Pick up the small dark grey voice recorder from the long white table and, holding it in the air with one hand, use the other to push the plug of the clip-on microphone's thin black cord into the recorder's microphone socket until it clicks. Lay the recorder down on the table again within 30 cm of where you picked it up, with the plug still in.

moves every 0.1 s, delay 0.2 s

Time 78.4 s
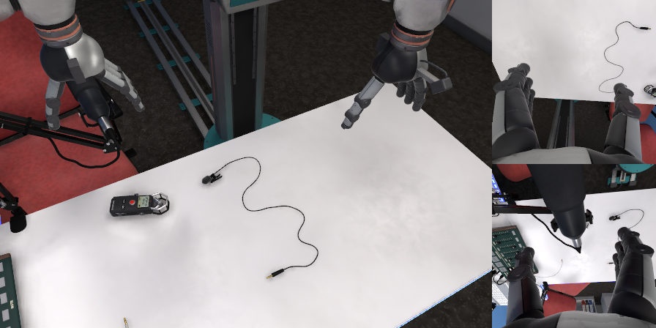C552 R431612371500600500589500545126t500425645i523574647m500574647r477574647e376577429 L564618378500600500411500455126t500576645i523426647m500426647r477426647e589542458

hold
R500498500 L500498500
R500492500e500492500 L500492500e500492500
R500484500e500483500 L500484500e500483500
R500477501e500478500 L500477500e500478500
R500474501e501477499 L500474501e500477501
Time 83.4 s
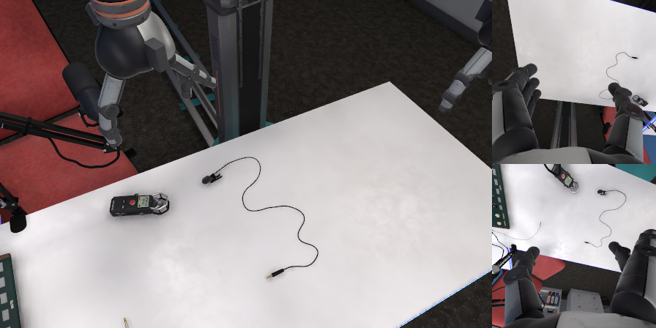C552 R467589345500600500563500578110t500435645i523599632m500562647r477598633e402552393 L595599367498600497415497448109t500565645i523438647m500438647r477438647e607523453

R515520496500460500500t500506500m500488500 L504524494494509502500t500494500i500511500m500511500r500511500
R516522495500459500500t500506500m500487497 L504523496494509502500t500493500i500510500m500510500r500510500
R516523494500459499500t500508500m500488493 L504523497493509502500t500492499i500504500m500504500r500504500
R516524494500459499500t500508500m500487487 L504523499493510502500t500491499i500504500m500504500r500504500
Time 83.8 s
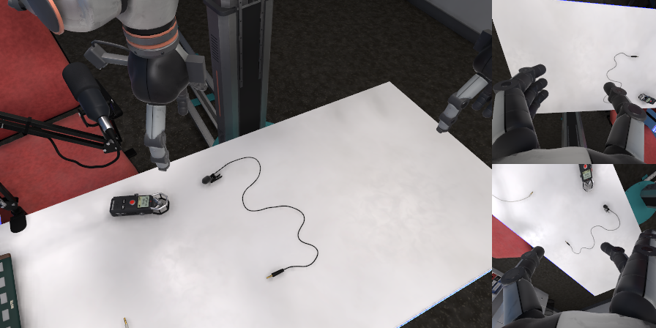C552 R473597343499600500507500600089t500442645i523599632m500549647r477598633e405550390 L597609363494599489409490461089t500558646i523451647m500451647r477451647e612531452

R516525494500459499500t500509500m500488487 L504523501493510501500t500491500e515506506
R516525494499460499500t500509497m500489491 L504522503493509501500t500497501i500504500m500504500r500504500e514504506
R515526494499460499500t500510493m500490496e512503490 L505522504493509501500t500501500i500501500m500501500r500501500
R516526494500459500500t500510490m500491499e514507488 L504521505493509501500t500500499
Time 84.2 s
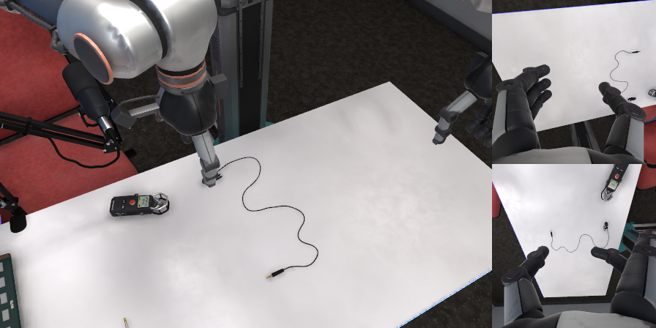C552 R480607341500600501452499588066t500449645i523599632m500533635r477598633e410548385 L599618362490598481404485474077t500550645i523455647m500455647r477455647e619535454

R516527493500459500500t500510487m500494499e513508489 L504521505493509500500t500490499i500505500m500505500r500505500
R516528493499460499500t500511489m500495500e515505489 L503522506493509500500t500498500i500499500m500499500r500499500
R516528493499460499500t500509493m500496500 L503522507492509500500t500496500i500501500m500501500r500501500
R516528493500459500500t500508497 L504521508492509500500t500501500i500497500m500497500r500497500
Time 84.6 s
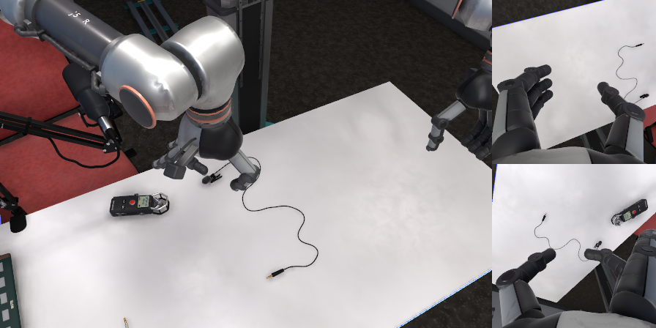C552 R488621337499600501407499536040t500464634i523599632m500522631r477598633e417550380 L601629364486595472402483492070t500546645i523458647m500458647r477458647e626537457

R516528493500459500500t500506500 L504521508493509500500e519516510
R516529493499460499500t500507501 L504521508493508500500e522521512
R516530493499460499500 L503522509492508500500e521521513
R516530493500459499500t500505500 L502521510492509500500e521523515
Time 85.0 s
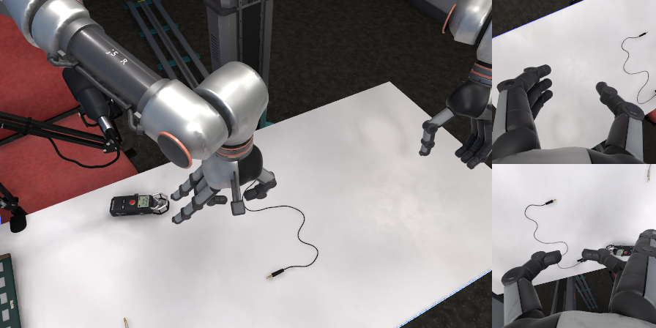C552 R495633334499600501404499474028t500473629i523599632m500519631r477598633e425552375 L602639368482591463402483508071t500545645i523456647m500456647r477456647e633542460

R516530493500459500500t500500499m500498499 L502521510492509499500e520526515
R515530492499460500500t500502498i500502498m500494497r500503497 L503521510492508499500e521530518
R515531492499460499500t500500499i500504497m500499500r500504496 L503522511492508499500e520534518
R516531492500459499500t500503499i500503497m500497499r500504497 L502522512492508499500
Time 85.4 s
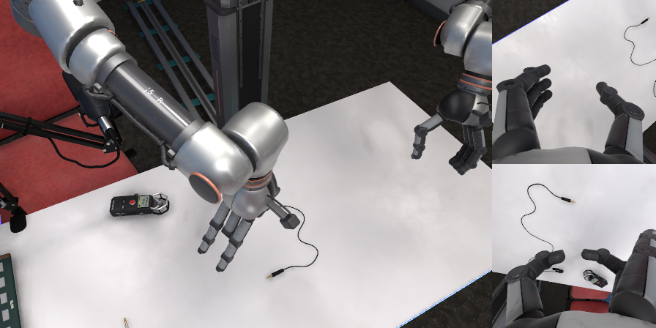C552 R503647331499600501438500422023t500478629i523599632m500518630r477598633e435557370 L603648372478587456403487523072t500545645i523456647m500456647r477456647e641553466

R516531492500459500500t500502501i500504496m500503502 L501522512491508499500
R516532492499459500500i500502498m500503501 L501522512491508498500
R515533492499460499500r500503498e523519496 L501523513492507498500
R514532492499462499500e524517497 L501522513492507499500
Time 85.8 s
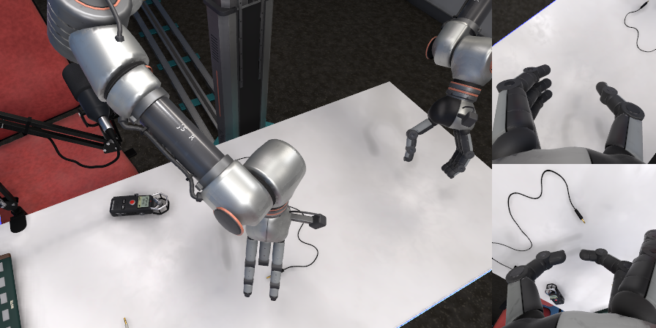C552 R510661328499600501496501400019t500479629i523602630m500516630r477601631e446564366 L604658377474581448407493536072t500545645i523456647m500456647r477456647e649566474

R512530493499471500500e523519498 L499521511493505499500
R510526494499484500500e518519500 L497519510496503499500
R506518495499493499500e512513500 L498513507
R502508498
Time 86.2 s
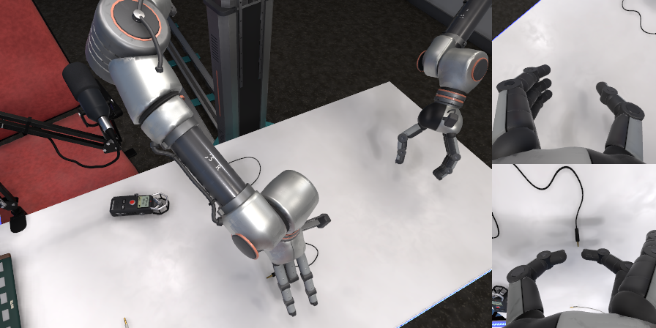C552 R516675325499600500545501411021t500480629i523603629m500518631r477602630e457573365 L603667382471577443410500544072t500545645i523456647m500456647r477456647e652580483

R500501500500500500500 L499501501
hold
hold
R500512499500502500500
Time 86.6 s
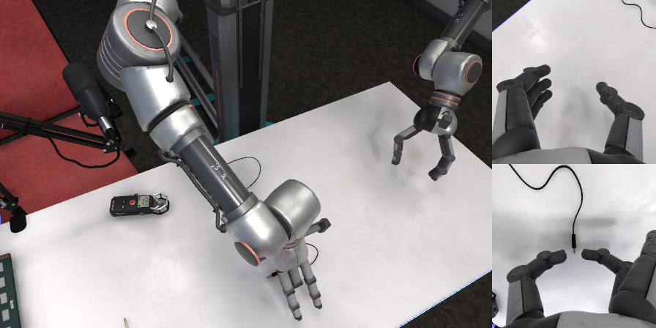C552 R517679324500600500548500412021t500480629i523603629m500519631r477602630e460577365 L602669383471576442411500545072t500545645i523456647m500456647r477456647e652584485

R500523499500504500500
R501524499
R501519499
R500511500
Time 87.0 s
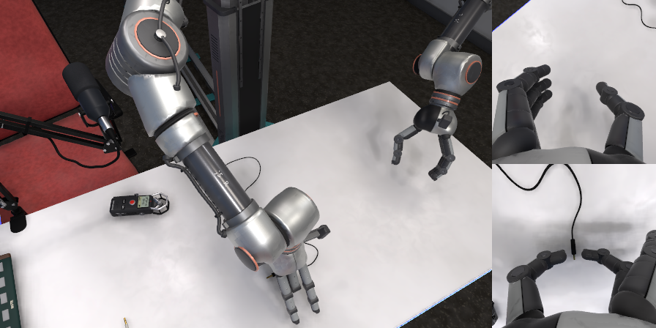C552 R517684323500600501545501411021t500480629i523603629m500519631r477602630e462580366 L603669383471576442411500545072t500545645i523456647m500456647r477456647e652584485

hold
hold
hold
hold
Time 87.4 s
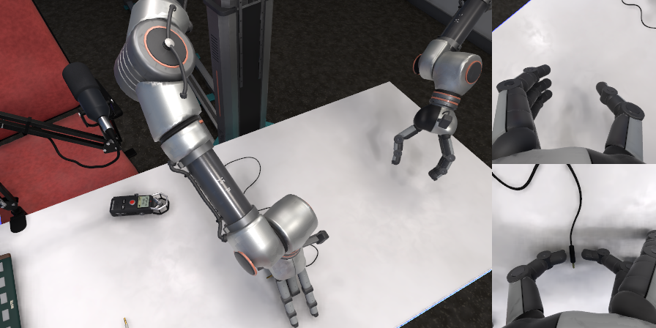C552 R517689323500600500545500411021t500480629i523603629m500518630r477602630e464584366 L603669383471576442411500545072t500545645i523456647m500456647r477456647e652584485

hold
Rt500505500m500495500
hold
Rt500505500m500495500
Rt500504500m500495500
Rm500495500
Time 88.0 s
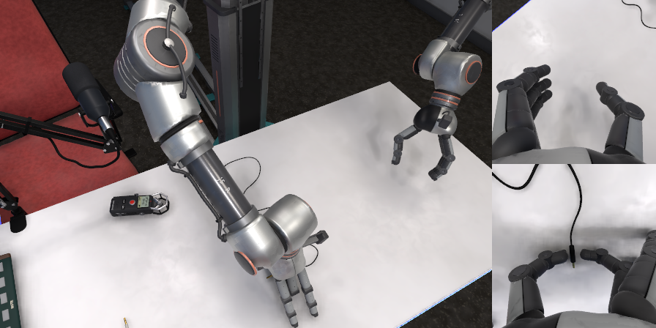C552 R517689323500600500545500411015t500483629i523603629m500515630r477602630e464584366 L603669383471576442411500545072t500545645i523456647m500456647r477456647e652584485

Rt500503500m500495500
Rt500503500m500495500
Rt500504500m500495500
Rt500500499m500498499
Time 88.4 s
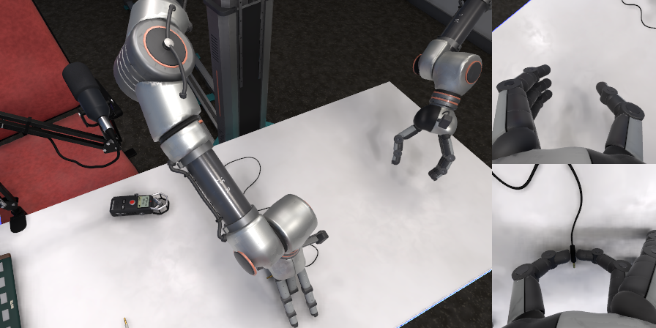C552 R517689323500600500545500411006t500486629i523603629m500510630r477602630e464584366 L603669383471576442411500545072t500545645i523456647m500456647r477456647e652584485

Rt500503497i500496504m500493495r500499501
Rt500507495i500494505m500488492r500495504
Rt500508494i500494505m500487491r500492506
R500496501t500508496i500494505m500489494
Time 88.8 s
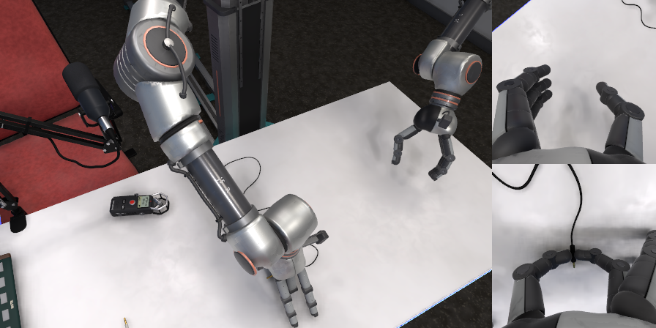C552 R517689323500600500545500411003t500487629i523603629m500508631r477602630e464584366 L603669383471576442411500545072t500545645i523456647m500456647r477456647e652584485

R500490501i500494505m500488493r500494505
R501485501t500508496i500494505m500487492r500493505
R502482503500501500500t500508496i500493505m500486492r500493504
R506480510500503500500m500486491r500494504
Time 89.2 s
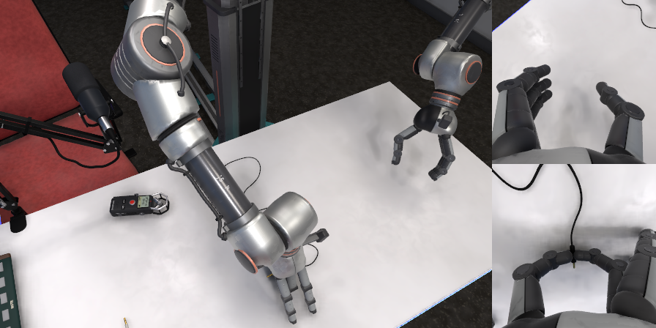C552 R517687323500600500545500411001t500489628i523596635m500507630r477595636e463582366 L603669383471576442411500545072t500545645i523456647m500456647r477456647e652584485

R511475519500506500500r500493504
R516471529499510500500i500497502r500493504
R521468537499513500500
R523468542498514499500i500497502r500495502e501472497
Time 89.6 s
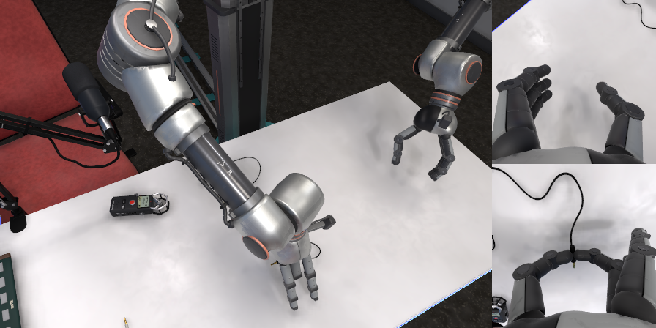C552 R519679327500600499542499409001t500489628i523590640m500507630r477588640e460575365 L603669383471576442411500545072t500545645i523456647m500456647r477456647e652584485

R524469545497515499500e506473497
R525470546496516500500i500499500r500496502
R526472547494517500500
R527475548492517500500
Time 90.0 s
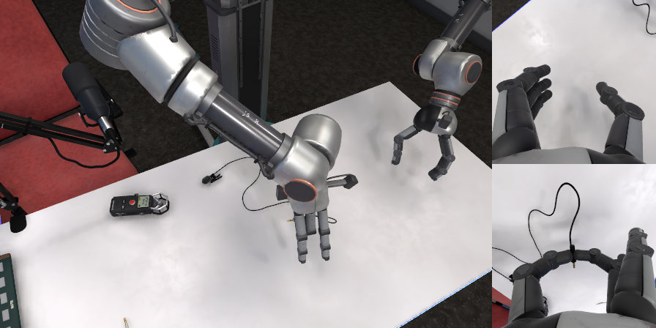C552 R530663346501600494520494402001t500489628i523587642m500507630r477580644e459563364 L603670383471576442411500545072t500545645i523456647m500456647r477456647e653585485

R527478549490516500500i500497502
R528480550488516501500i500495502
R529482551486516503500
R529485550485515504500
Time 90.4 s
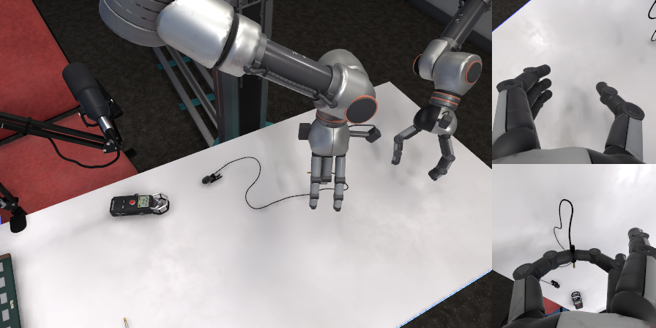C552 R541652367499598481495481402001t500489628i523586642m500507630r477578645e471554363 L602669383471576442411500545072t500545645i523456647m500456647r477456647e653585485

R528488549484514504500i500496501
R524493544486511504500
R519496533490508504500
R511499520495505503500
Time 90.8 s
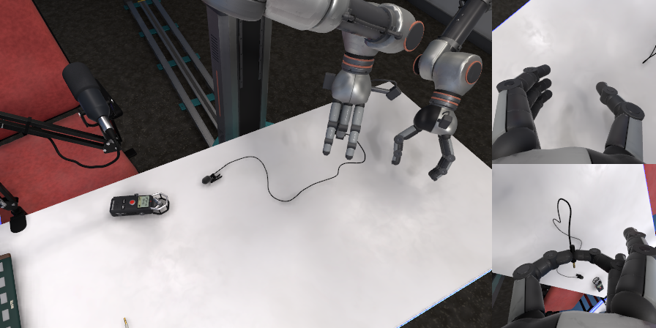C552 R553645389489591460474459413001t500489628i523580644m500507630r477578645e502549370 L603670383471576442411500545072t500545645i523456647m500456647r477456647e653585485

R504500508498501501500
hold
hold
hold
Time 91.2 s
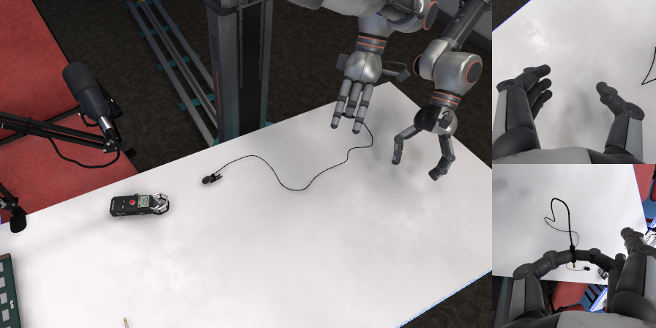C552 R558644398482586452469449420001t500489628i523577645m500507630r477578645e517551377 L603669383471576442411500545072t500545645i523456647m500456647r477456647e653585485

L501499500
R500497500e500497500 L500496500e500496500
R500495500e500495500 L500495500
hold
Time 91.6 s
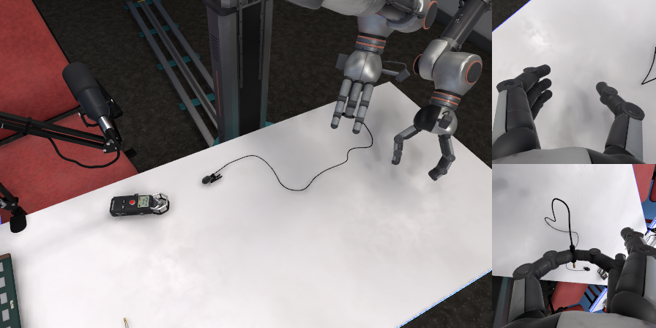C552 R558644398482586452470449419001t500489628i523577645m500507630r477578645e517550377 L603669383471576442411500545072t500545645i523456647m500456647r477456647e653585485

hold
R500500500
hold
hold
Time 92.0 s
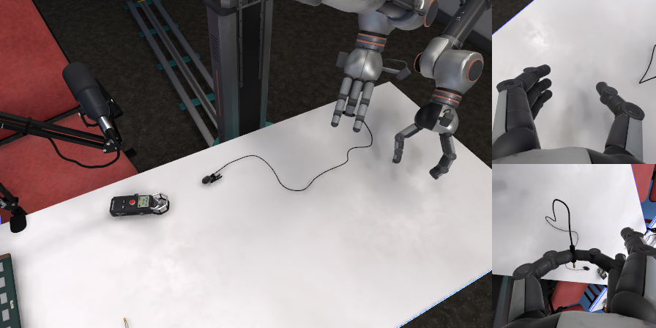C552 R558642398482586452470449419001t500489628i523577645m500507630r477578645e517549377 L603668383471576442411500545072t500545645i523456647m500456647r477456647e653583485

hold
B500500495
B500500486
B500500477
B500500468
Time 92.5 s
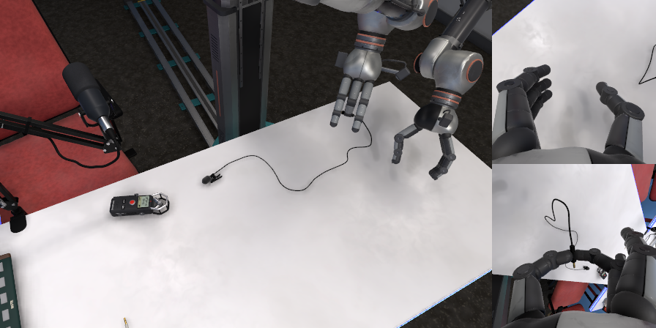C552 R557642398482586453469449420001t500489628i523577645m500507630r477578645e517549377 L601668383470576443411500546072t500545645i523456647m500456647r477456647e653583484

B500500459
B500500451
B500500444
B500500438
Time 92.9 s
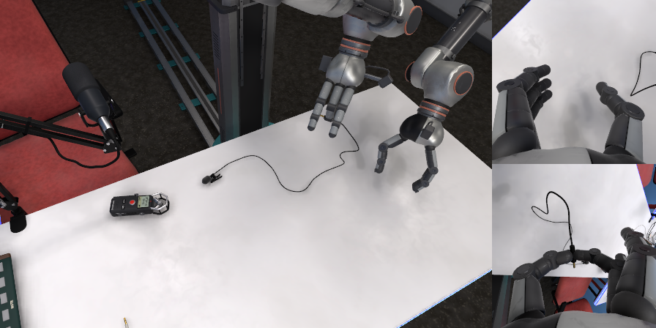C552 R545642394477586455460449424001t500489628i523577645m500507630r477578645e504549377 L587668373464576446417500556072t500545645i523456647m500456647r477456647e650583471

B500500432
Rm500485490 B500500428
B500500425
B500500422
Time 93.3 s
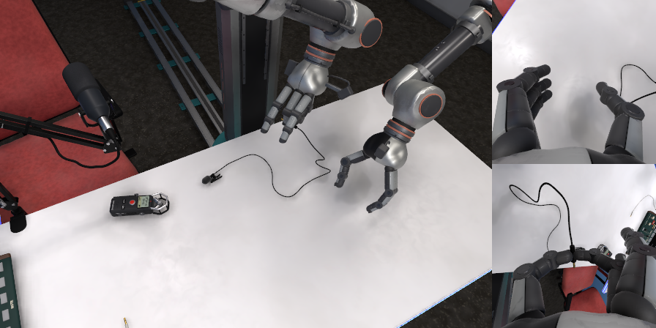C552 R521642390468586460446449433001t500489628i523577645m500507630r477578645e479549381 L559668361454576455430500571072t500545645i523456647m500456647r477456647e640583445

B500500421
B500500421
B500500423
B500500425
